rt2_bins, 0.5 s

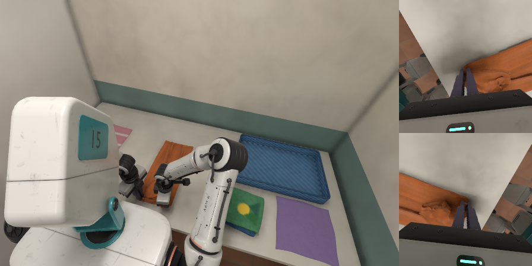R 329 -42 16, 5 5 -100, -98 -21 -6, 8. L 328 88 16, 6 -5 -100, 98 -21 7, 7. Base. Camera -67 -245 887, 71 14 -69, 25 -96 7

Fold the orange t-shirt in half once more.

0 133 128 145 128 131 126 239 134 128 145 128 132 131 239 128 128 128
